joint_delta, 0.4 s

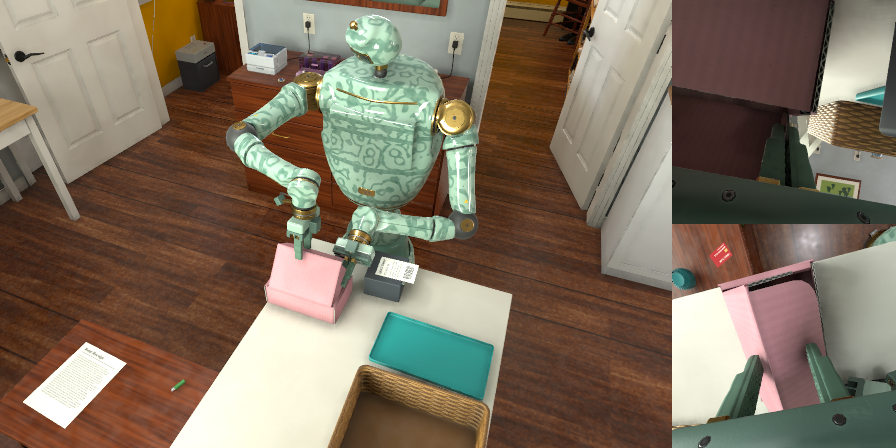R joints 93 19 -90 89 110 -104 13, 523 -53 165, 14 0 -99, -99 -1 -14, 45. L joints 37 22 -66 109 0 -89 97, 533 70 96, 92 -1 -39, 2 100 3, 2. Torso joints 328. Base. Camera 1352 415 1088, -69 -30 -66, -40 92 -1

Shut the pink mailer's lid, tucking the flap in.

R497500499497503500497499 L501500502502503498498518 B500500500
